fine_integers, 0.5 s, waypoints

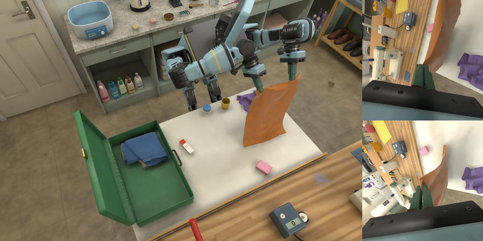R 549 -32 384, 59 16 -79, -80 -1 -60, 4. L 552 149 383, 59 -16 -79, -81 -2 -59, 3. Base. Camera 1114 -671 1240, -54 23 -81, 42 91 -3
54933,-3239,38374,-18525,17447,-4487,429,55193,14907,38338,-18722,19411,-7828,251,0,0,0

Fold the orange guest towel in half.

55399,-4575,42547,-18101,17053,-5051,0,55651,13641,42432,-18191,19015,-8318,0,7,-8,-1
